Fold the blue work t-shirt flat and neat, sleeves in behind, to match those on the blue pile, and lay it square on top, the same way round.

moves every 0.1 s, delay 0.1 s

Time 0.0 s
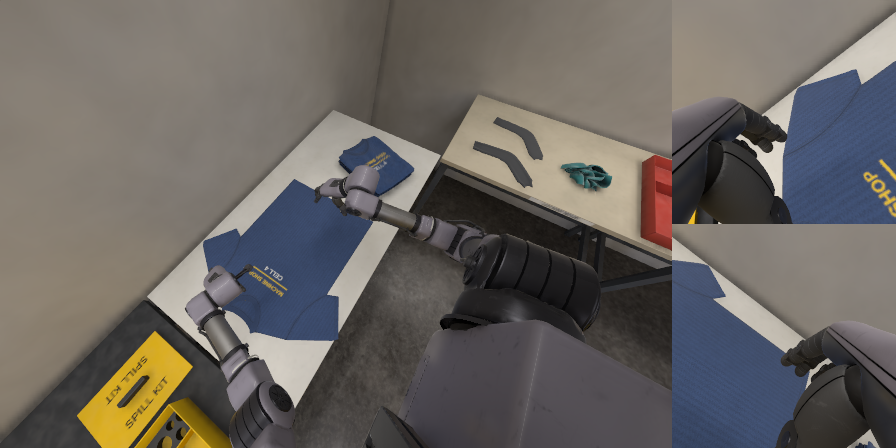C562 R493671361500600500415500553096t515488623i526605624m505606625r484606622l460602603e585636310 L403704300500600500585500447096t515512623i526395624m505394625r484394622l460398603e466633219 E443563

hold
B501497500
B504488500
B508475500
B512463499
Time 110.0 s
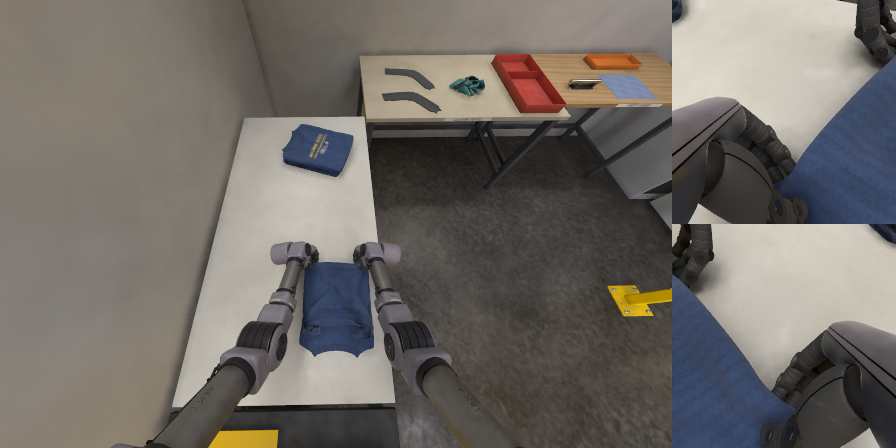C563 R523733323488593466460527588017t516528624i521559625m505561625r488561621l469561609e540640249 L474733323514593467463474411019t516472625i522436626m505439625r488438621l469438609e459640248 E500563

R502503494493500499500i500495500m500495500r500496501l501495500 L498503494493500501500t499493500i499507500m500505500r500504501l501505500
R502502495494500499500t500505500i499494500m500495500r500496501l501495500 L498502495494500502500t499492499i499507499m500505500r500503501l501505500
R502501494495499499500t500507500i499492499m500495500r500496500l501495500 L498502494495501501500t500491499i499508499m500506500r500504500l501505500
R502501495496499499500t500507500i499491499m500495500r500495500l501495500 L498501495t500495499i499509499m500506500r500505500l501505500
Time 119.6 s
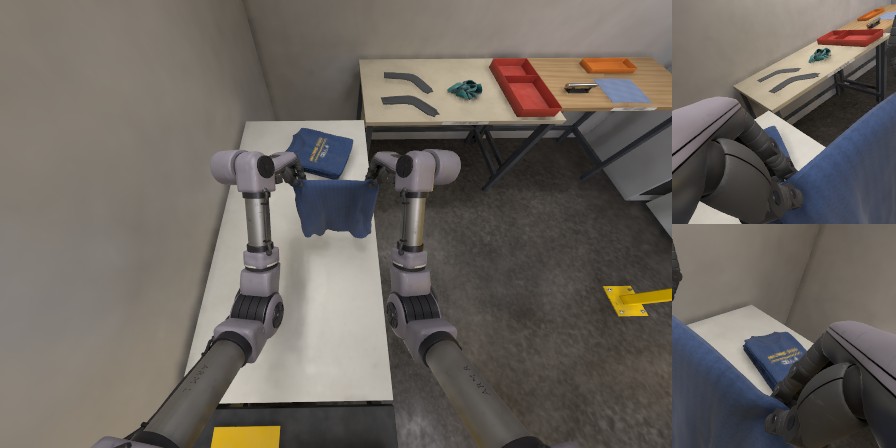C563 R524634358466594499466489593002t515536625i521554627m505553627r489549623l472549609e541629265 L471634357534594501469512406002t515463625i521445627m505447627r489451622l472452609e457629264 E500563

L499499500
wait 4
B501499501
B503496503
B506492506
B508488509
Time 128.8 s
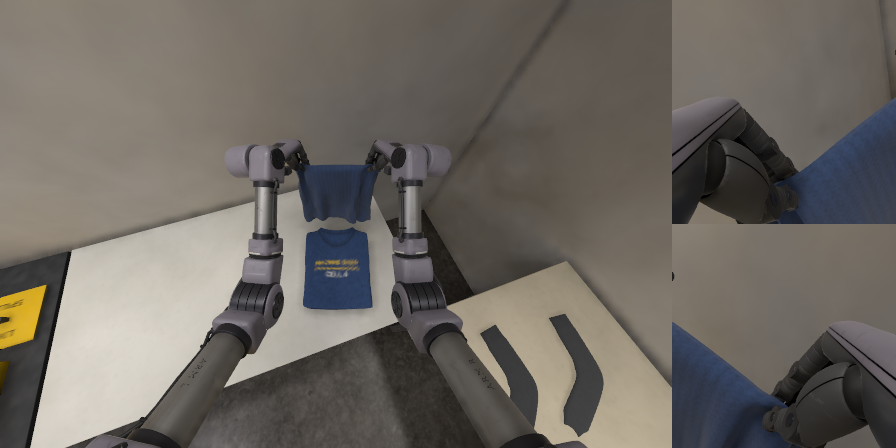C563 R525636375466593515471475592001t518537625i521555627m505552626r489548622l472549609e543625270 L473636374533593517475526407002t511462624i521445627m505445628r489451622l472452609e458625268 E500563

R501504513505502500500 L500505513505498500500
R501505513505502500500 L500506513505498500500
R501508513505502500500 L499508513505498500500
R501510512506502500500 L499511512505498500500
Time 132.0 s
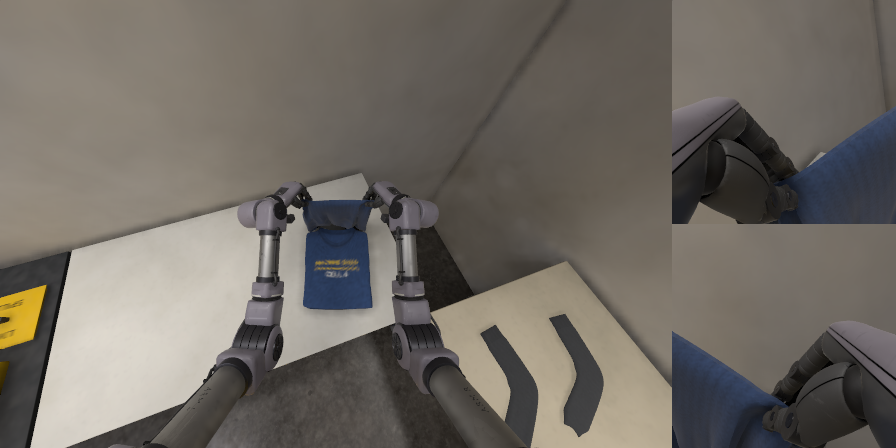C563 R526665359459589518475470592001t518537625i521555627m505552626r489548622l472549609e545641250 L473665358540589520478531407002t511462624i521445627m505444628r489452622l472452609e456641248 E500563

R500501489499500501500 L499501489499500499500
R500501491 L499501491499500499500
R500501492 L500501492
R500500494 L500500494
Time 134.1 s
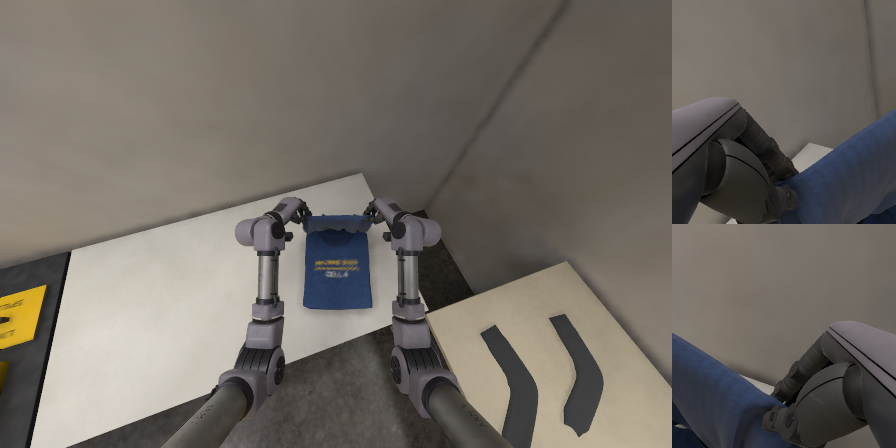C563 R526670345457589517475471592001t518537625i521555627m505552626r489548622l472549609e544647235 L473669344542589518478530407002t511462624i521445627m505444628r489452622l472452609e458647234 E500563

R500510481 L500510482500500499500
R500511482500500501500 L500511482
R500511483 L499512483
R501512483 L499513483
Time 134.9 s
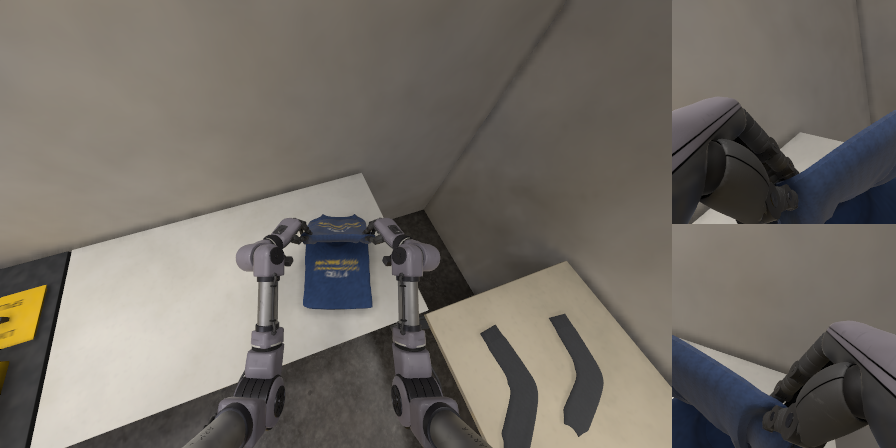C563 R526679331457588518475469592001t518537625i521555627m505552626r489548622l472549609e544651220 L473679330543588519478531407002t511462624i521445627m505444628r489452622l472452609e459651219 E500563

R501514485501500500500 L499514485501500500500
R501515485 L500514486
R500516484 L499516485501499500500
R500515486501501500500 L500516485
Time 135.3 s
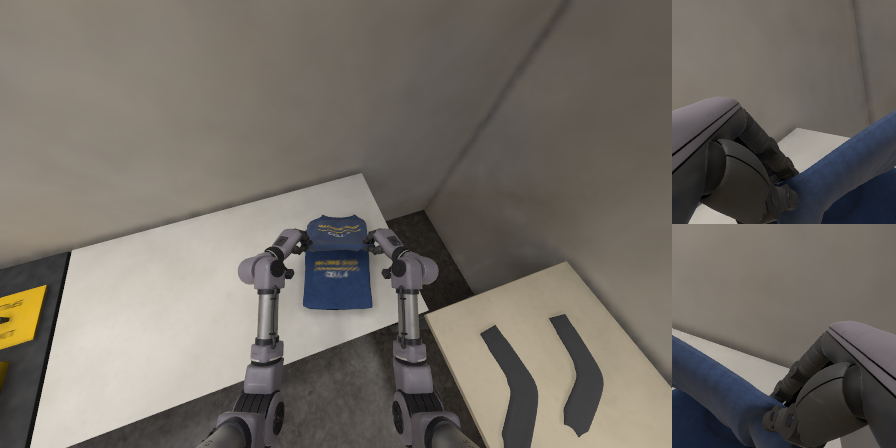C563 R526686325457588518475469592001t518537625i521555627m505552626r489548622l472549609e544652213 L474685324543588520478532408002t511462624i521445627m505444628r489452622l472452609e459651212 E500563

R500515486 L500515485
R500516485501501500500 L500515485501500500500
R501515485 L499516486502499500500
R501516485502500500500 L499516485
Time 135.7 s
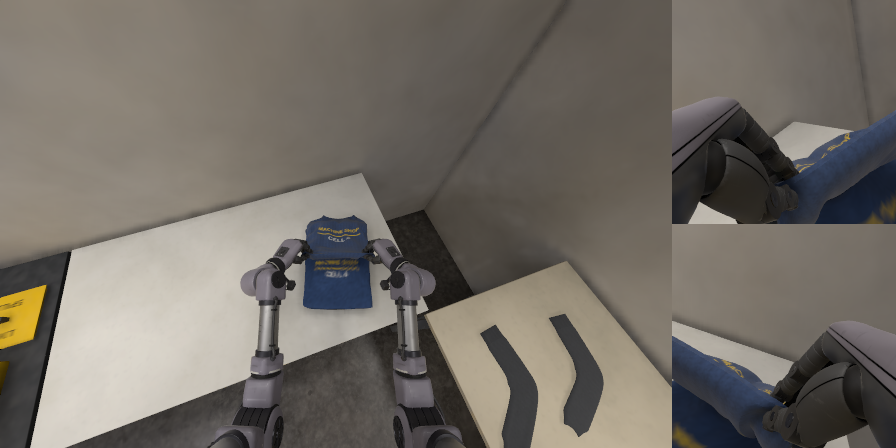C563 R526692319457588520477467592001t518537625i521555627m505552626r489548622l472549609e544652207 L474692318542588522479533408002t511462624i521445627m505444628r489452622l472452609e459652205 E500563

R501516485 L500516485501499500500
R500515485501501500500 L500515485
R500515485501501500500 L500515485502500500500
R500515485502501500500 L499515485
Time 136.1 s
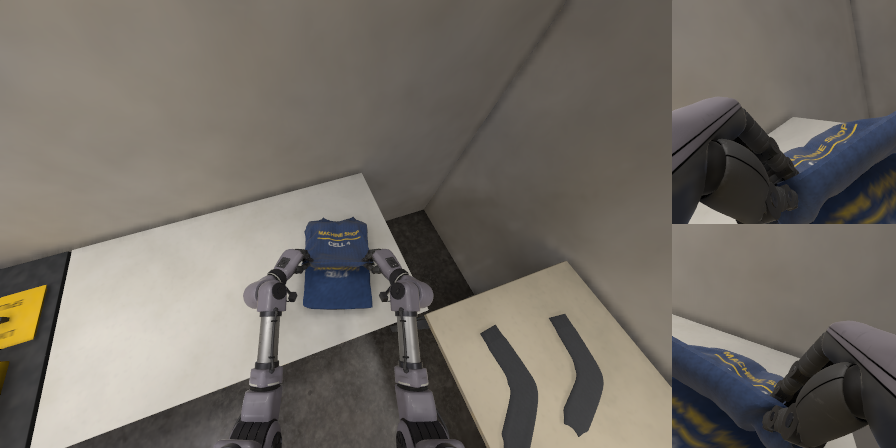C563 R526698313457588523477465591001t518537625i521555627m505552626r489548622l472549609e545652201 L474698312542587524480535408002t511462624i521445627m505444628r489452622l472452609e459651199 E500563

R501514485 L499514485502499500500
R501514485502501500500 L500514485
R500514484502501500500 L500514484502499500500
R500515484502501500500 L500514484503499500500
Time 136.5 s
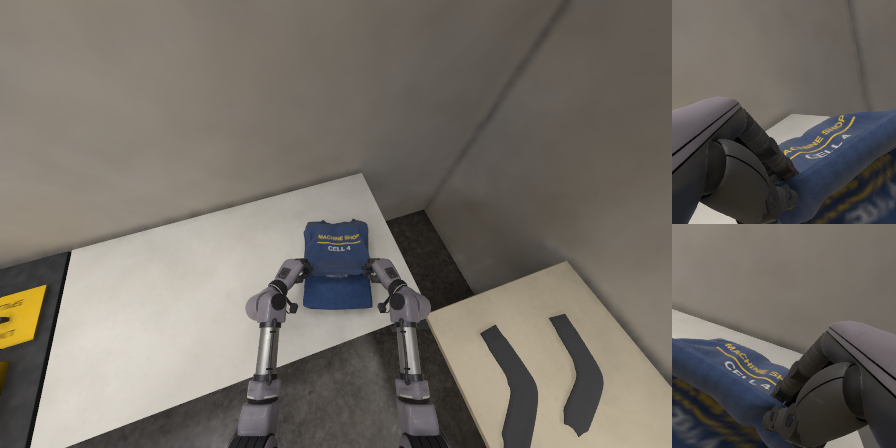C563 R527704306458587525479463590001t518537625i521555627m505552626r489548622l472549609e546651195 L474705306542587526481537409002t511462624i521445627m505444628r489452622l472452609e458651193 E500563

R500514484503501499500 L499514484503498501500
R501514484503501499500 L500514484502498501500
R500514484503501499500 L500514484503499501500
R500514484503501499500 L500514485503499501500
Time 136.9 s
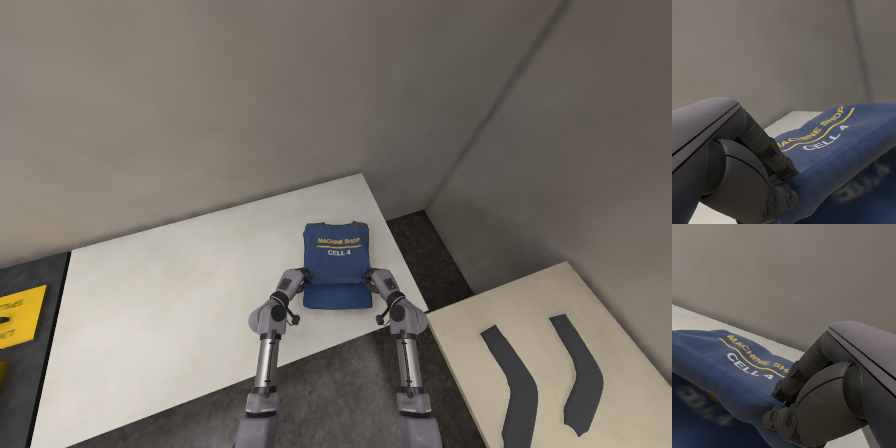C563 R527710300459586529480460589001t518537625i521555627m505552626r489548622l472549609e546650189 L474711299540586531483540410002t511462624i521445627m505444628r489452622l472452609e458650188 E500563

R500513485503502499500 L500513485503498501500
R501512486503502499500 L500512486503499500500
R501511488 L500511487503499500500
R500509490502500500500 L499509490502499501500
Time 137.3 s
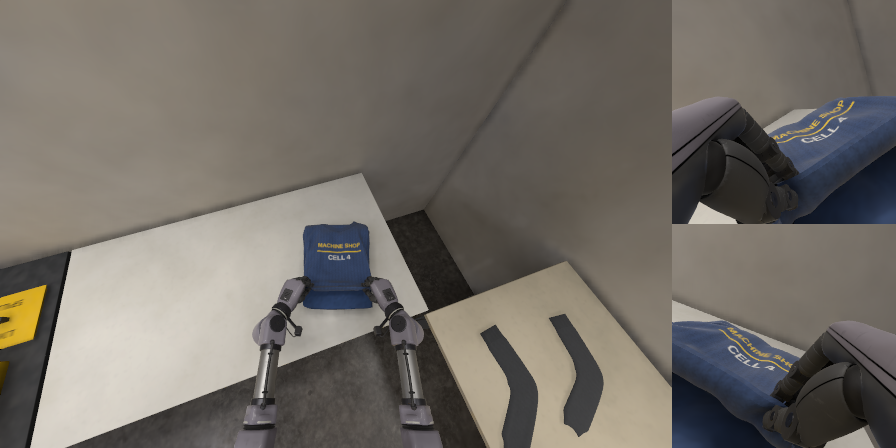C563 R527716294461586534481456588001t518538625i521555627m505552626r489548622l472549609e547649185 L474716293539585535484544412002t511462624i521445627m505444628r489452622l472452609e456649183 E500563

R501508492502501500500 L500508492502499501500
R501506493502501499500 L500506493
R500504495 L499504495
L500502498501500500500
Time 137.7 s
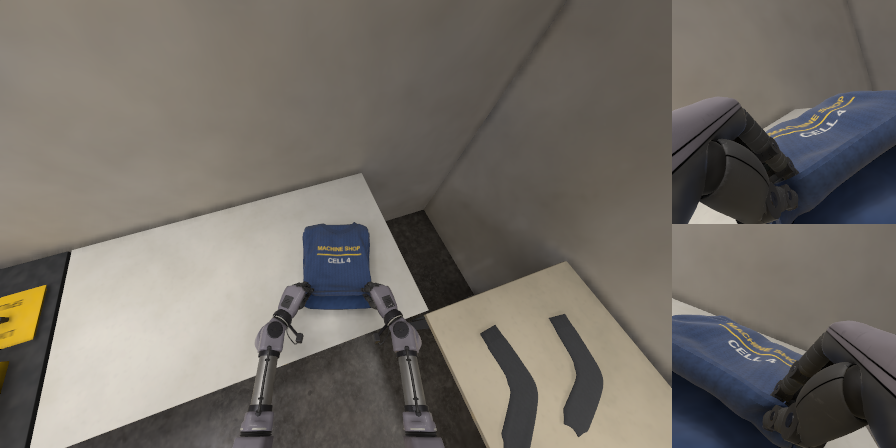C563 R527718291462585536482454587001t518538625i521555627m505552626r489548622l472549609e548649183 L474719290537585538484546412002t511462624i521445627m505444628r489452622l472452609e456649182 E500563

hold
R500500500
hold
hold
hold
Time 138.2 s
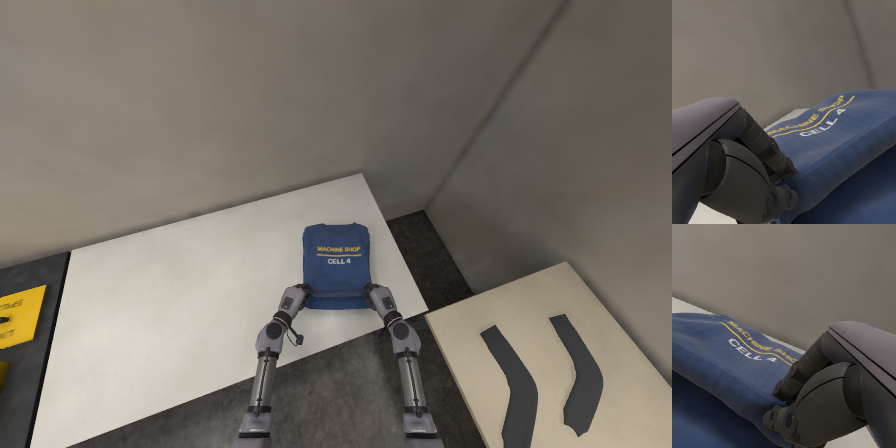C563 R527719291462585537481454587001t518538625i521555627m505552626r489548622l472549609e548649183 L474719290537585538484546413002t511462624i521445627m505444628r489452622l472452609e455649182 E500563

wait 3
R500500499 L499499499
R500500497501500500500 L499500497
R500501495 L500500495
R500501494 L500501494501499500500
R501501493501500500500 L500501493
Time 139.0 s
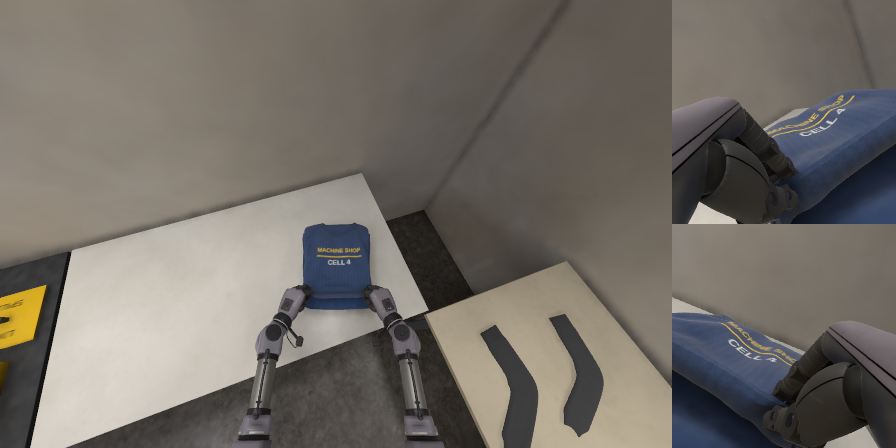C563 R527719289462585537481454587001t518538625i521555627m505552626r489548622l472549609e549649182 L474719288537585538484546413002t511462624i521445627m505444628r489452622l472452609e455648181 E500563

R500502492501501500500 L500502492
R501503492501501499500 L500502492501500501500
R500503492 L500503492
R500503493501500500500 L500503493502499500500
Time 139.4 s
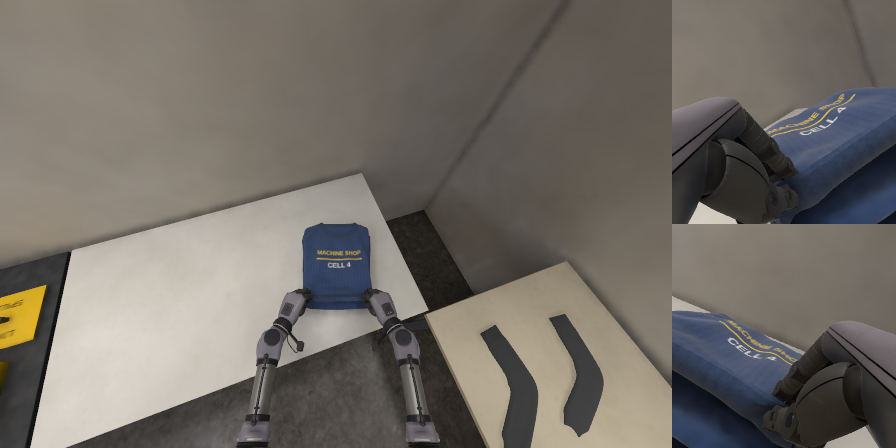C563 R527720286463585539482453586001t518538625i521555627m505552626r489548623l472549609e549648179 L474721285536584540485548413002t511462624i521445627m505444628r489451622l472452609e455648178 E500563

R500504493501500500500 L500504493
R501504493501500499500 L499505493501500501500
R501504493501500499500 L499505493
R500506493501500499500 L500505493501500501500
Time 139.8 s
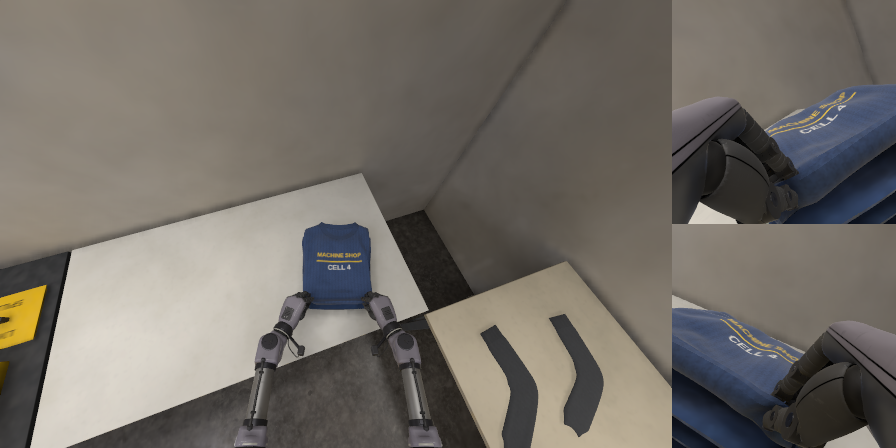C563 R527722283464584540482451585001t518538625i521555627m505552626r489548623l472549609e550647177 L474722282535584542485549414002t511462624i521445627m505444628r489451622l472452609e453647176 E500563

R500507494 L500506493
R501506495501501499500 L500507494
R501505495 L500507495500500501500
R500505495 L500506495
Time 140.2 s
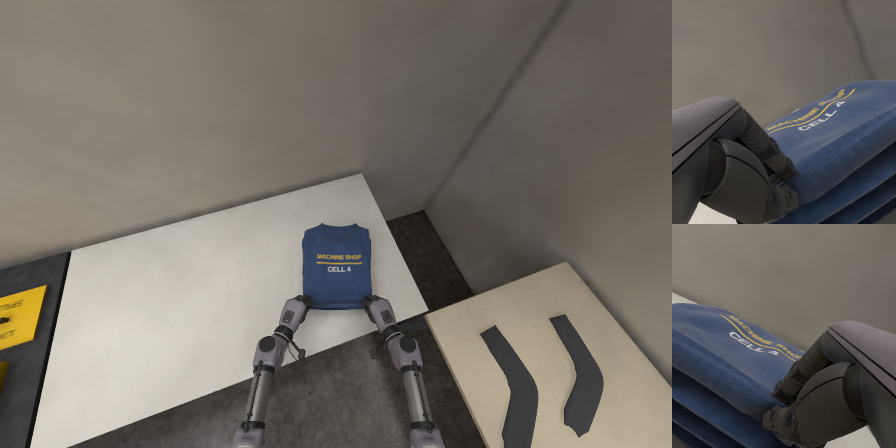C563 R527724282465584542482450585001t518537625i521555627m505553627r489549623l472549609e552647177 L474724281533584543484550415002t511462624i521445627m505444628r489451622l472452609e452647175 E500563

R500505496 L500505495
hold
hold
hold
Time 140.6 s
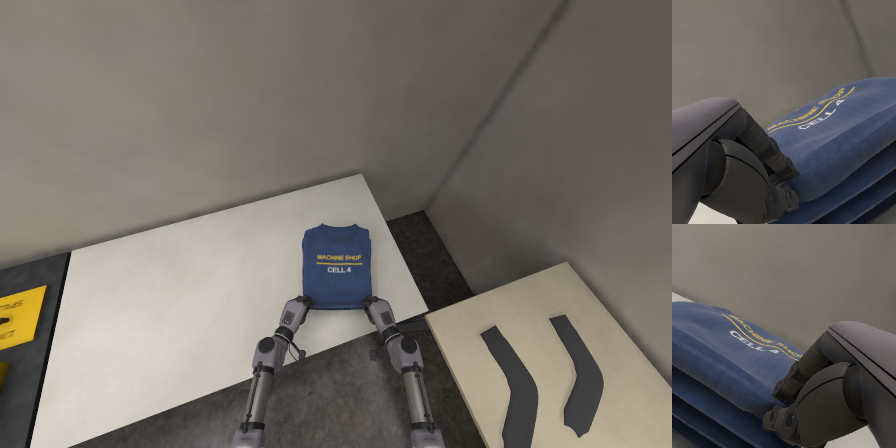C563 R527725281465584542482450585002t518537625i521555627m505553627r489549623l472549609e552647177 L474724281533584544484551415002t511462624i521445627m505444628r489450622l472452609e452647175 E500563

hold
R501502496t503538480i498474488m500489494r500502500l499503501 L500503496t509463480i498525489m500515492r500503498l499496501
R501501496t499514493i500496497m500506498r499511501l497515502 L500502496t505487494i500504497m500497497r499488501l497487502
R500499496498499500500t497482500i502521500m500522500r497528501l495526502 L500500496498500499500t504518501i502479500m500478499r497469501l494470501
R500497497t497469501i502525499m500525500r497529500l494528500 L500498497t503531501i502475499m500475499r497468500l494469499
R500496499498499500500t498465500i503527497m500520499r498520498l496518499 L500496499498500500500t502535500i503472497m500480498r498477498
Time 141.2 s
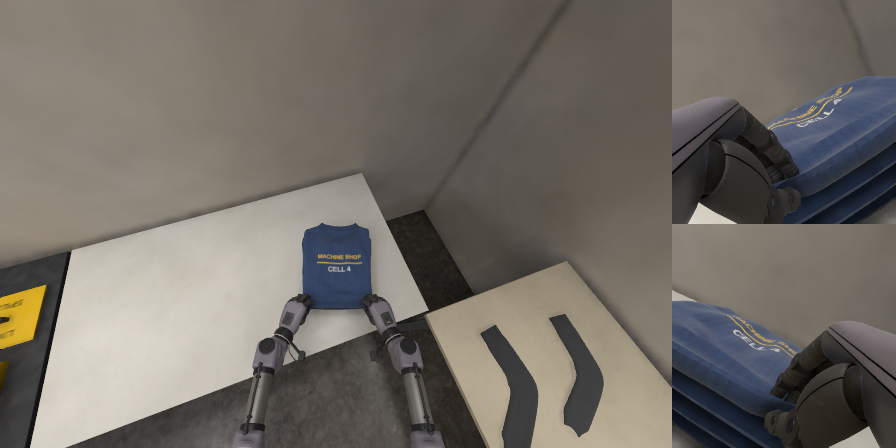C563 R527724280465584541481451585034t515524625i523572627m505573626r487574624l466574612e551647176 L474724279533584542484549414035t515476625i523428627m505425627r487423623l466424611e452647175 E500563

R500497499t500483499i501514498m500514499r499510498 L501497499498501500500t500517499i501485498m500489498l498490498
R500498498499499500500t500496499m500507499r499506499l499506498 L501499497498501500500t500504499i501495499m500496499r500497499
R499499496498499500500i500500501m500503500 L499499496
R500500496498500501500t500501500 L499499496498501499500
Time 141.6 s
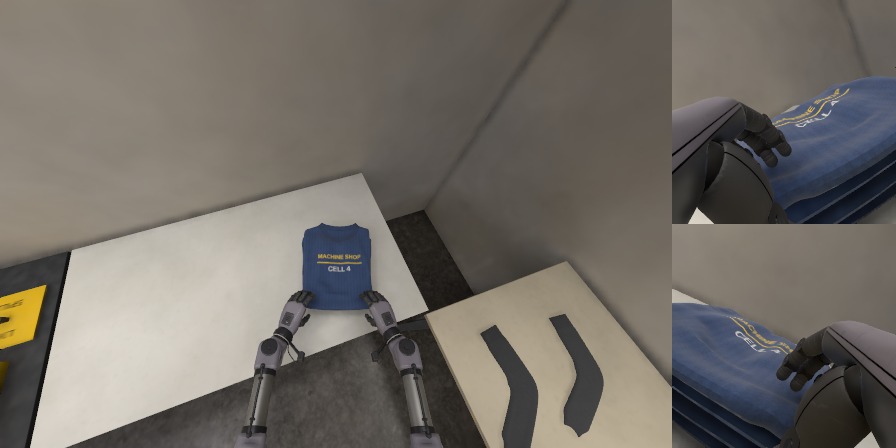C563 R527723279465585538480453586064t515507624i524586625m505586625r486585622l464585610e550646175 L474723278534585540484547413063t515493624i524414625m505414625r486414621l464414609e454646173 E500563

R500500496498500501500t500501500i500499500 L499499497
R501499496 L500500496498501499500
R500499496498499501500 L500500495
R500500495498499501500 L500500495498501499500
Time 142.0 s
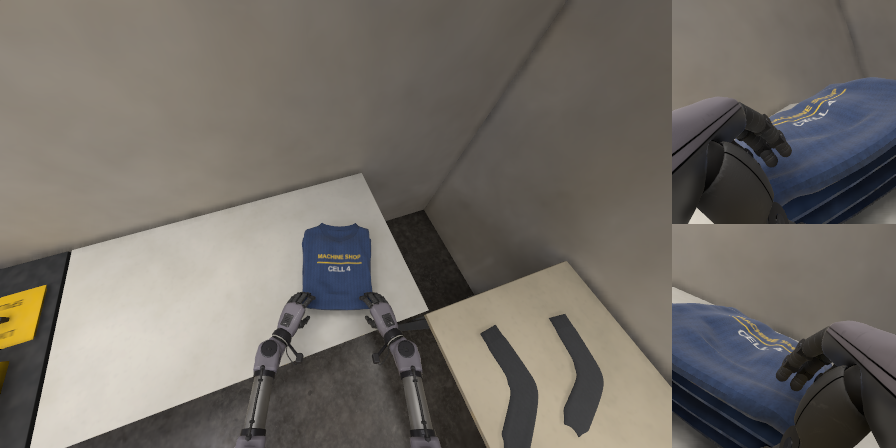C563 R527723277463586536480455587063t515508624i524585625m505586625r486586622l464586609e550646174 L474723276536586537483545412063t515493624i524415625m505414625r486414621l464414609e454646172 E500563

R500500494498499501500 L500499495498501499500
R501499494498499501500 L499499494498501499500
R501499494498499501500 L499500494498501499500
R502499494498499501500 L499500494497501499500
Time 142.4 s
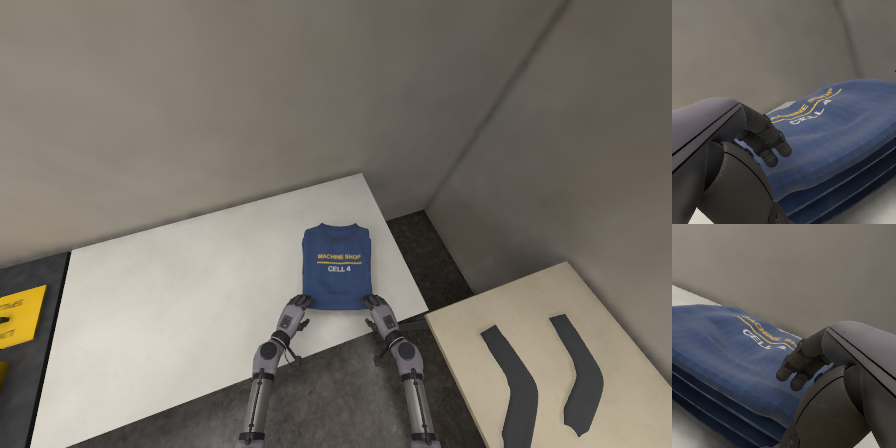C563 R527723275462586533480457588063t515508624i524585625m505586625r486586622l464586609e550645173 L474723274537586534483543411063t515493624i524415625m505414625r486414621l464414609e454645171 E500563

R502499495497499501500 L499499495497501499500
R502498494497499501500 L499497493497501499500
R502496494497498501500 L498496493497501499500
R503494492496498501500 L498494492496501499500
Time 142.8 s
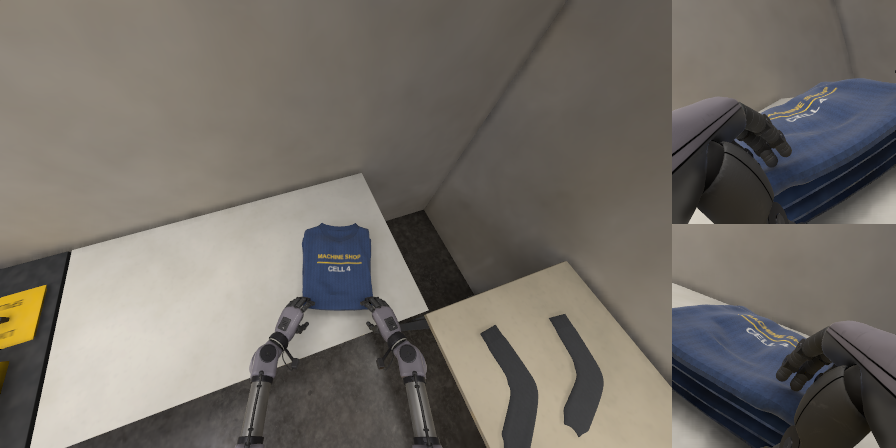C563 R528722272460587529479460589063t515508624i524585625m505586625r486586622l464586609e551645171 L474722272539587530482540410063t515493624i524415625m505414625r486414621l464414609e453645170 E500563

R504493492496498501500 L498493491496502499500
R503492492496498502500 L497491492496502499500
R503490493496498502500 L495490493496502499500
R504490494496498501500 L495490495496502498500
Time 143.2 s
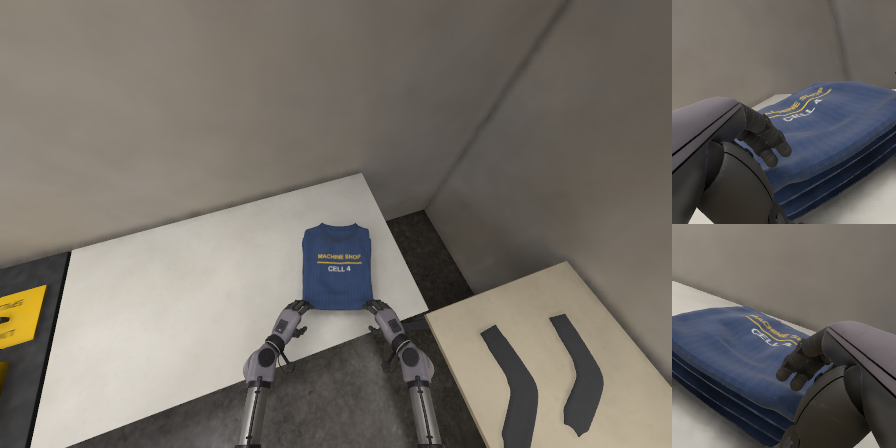C563 R529719269457588523477465591063t515508624i524585625m505586625r486586622l464586609e552643168 L473719268541588524480534408063t515493624i524415625m505414625r486414621l464414609e454643167 E500563

R504490495496499501500 L494490497496502498500
R505489496496499501500 L493489499497502499500
R506489496497498501500 L492489498497502499500
R508489497497498501500 L491489498497501499500
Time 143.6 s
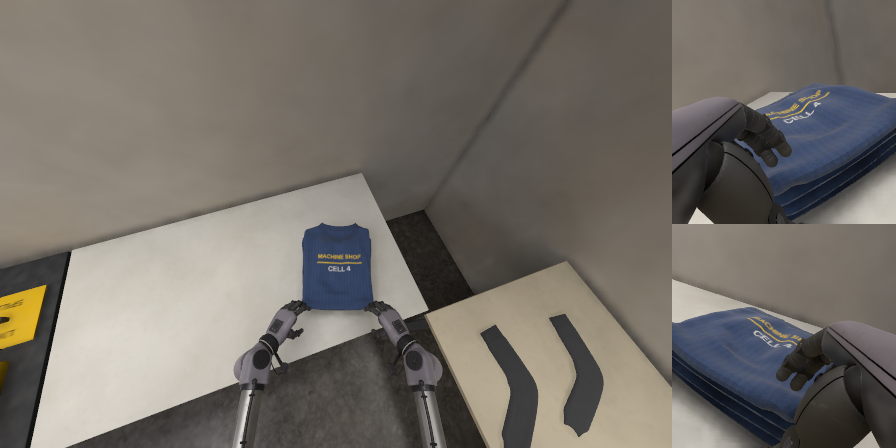C563 R531714267456588517476470592063t515508624i524585625m505586625r486586622l464586609e553642166 L470714266544588519478530407063t515493624i524415625m505414625r486414621l464414609e451642165 E500563

R510488497497498501500 L490488498497501499500
R512487498497498501500 L489487498497502499500
R512486499497499501500 L488486498497502499500
R513486500497499501500 L488486498497501499500
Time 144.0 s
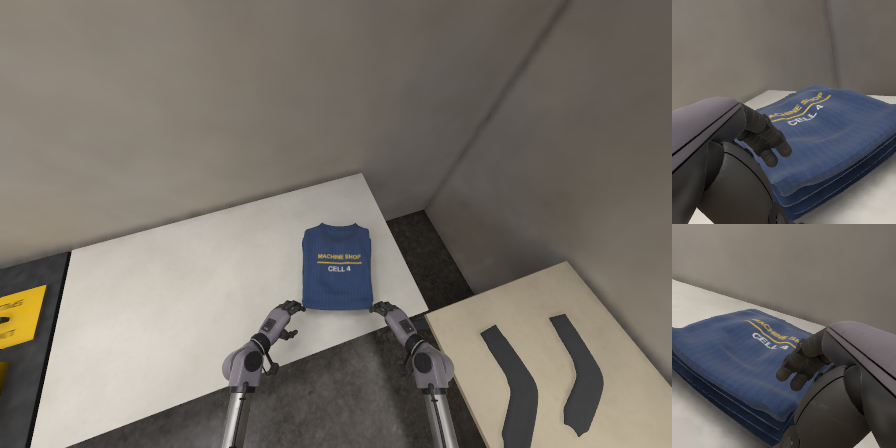C563 R536708265454588511473474593063t515508624i524585625m505586625r486586622l464586609e561641164 L465708265546588513476526406063t515493624i524415625m505414625r486414621l464414609e444641163 E500563

R513486500498499501500 L488486499498501499500
R512488501498499501500 L490489499498501499500
R508492501 L492492499
hold
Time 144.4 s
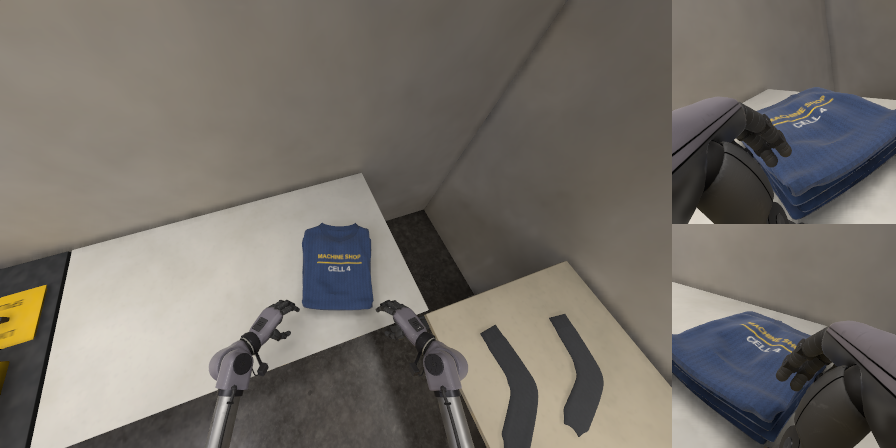C563 R541703266453588508472477593063t515508624i524585625m505586625r486586622l464586609e568640164 L461704264547588510476524406063t515493624i524415625m505414625r486414621l464414609e438640161 E500563

R501499500 L499499500
hold
hold
R502499498t500497500i500503500m500503500r500503500l500501501 L499499499t500502500i500497500m500497500r500498500l499497500
R503498497499500500500t500494500i501507500m500506500r499507500l499503500 L497498497499500500500t500506500i501494500m500494500r500494500
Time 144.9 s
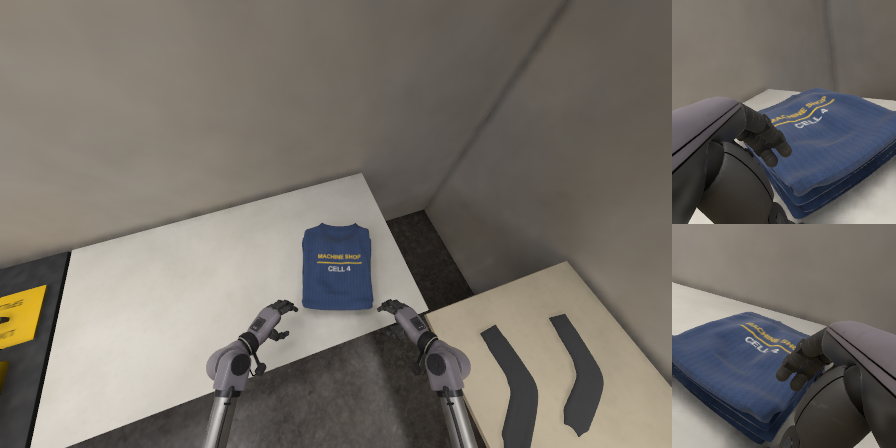C563 R541703266453588508472477593063t515508624i524585625m505586625r486586622l464586609e569640163 L460703264547588510476524406063t515493624i524414625m505414625r486414621l464414609e437640161 E500563

R506496495t500491500i501509500m500509500r499509500l499505499 L494496495t500509500i501491500m500491500r499491500l499495499
R507495495499500499500t500489500i501510500m500510500r499510500l498509496 L492495495498500501500t500510500i501490500m500490500r499490500l498492497
R510494493498500499500t500489500i501507501m500511500r499510500l498509496 L490494493t500510500i501493501m500489500r499491500l498492497
R511493492498501499500t500490499i501507500m500511500r499509500l498507497 L489493491498499501500t500510499i501494501m500489500r499492500l498490495
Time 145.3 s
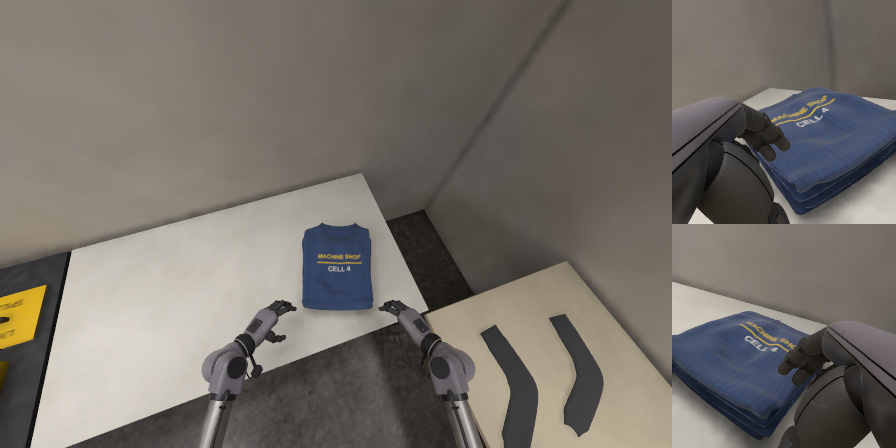C563 R543702264454588507472478594082t515498624i525595625m505595625r485596622l462592608e572638162 L458702263546588509476522406081t515502624i525405625m505405625r485404622l462408608e434639160 E500563

R511493491498501499500i501507499r499507499l499507497 L489493491498499501500t500507499i501495500r499493500
R511493491498501499500l499507497 L489493491497499501500i501495499r500495500
R512492491497501499500 L489492491
R512492491 L488492491498499501500
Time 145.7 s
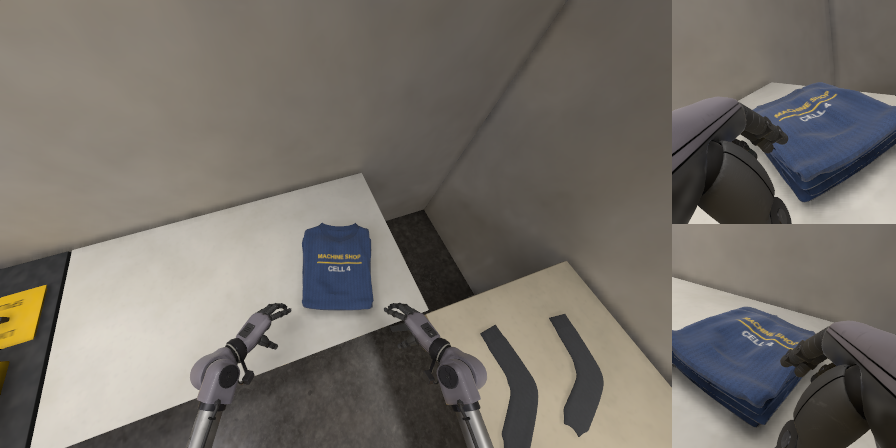C563 R548699260455589505473481594096t515489623i526604625m505606626r484606622l461600604e579634159 L454699259545589506476519405096t515512623i526396625m505394626r484395622l461401605e428635156 E500563

R511493491498500499500 L488493491498499501500
R512493491498501499500 L488493491497499501500
R511492491498501499500 L489492491
R511493491498501499500 L489493491498500501500
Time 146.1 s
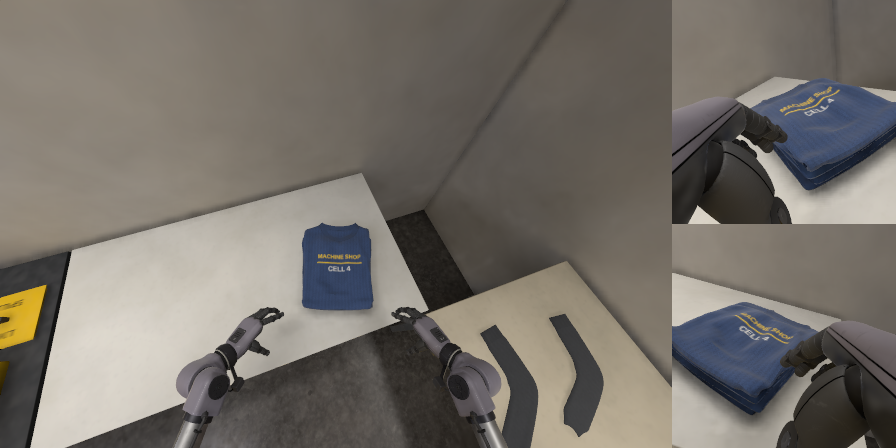C563 R553695256456590502474485595096t515488623i526604625m505606626r484606621l461600604e587629157 L449696255544590504478515404096t515512623i526395625m505394626r484394622l461401605e420630153 E500563

R510493492498500499500 L490494492498500501500
R509494493498500499500 L491495493498499501500
R507496495 L494496495499499501500
R504498497499501500500 L496497497
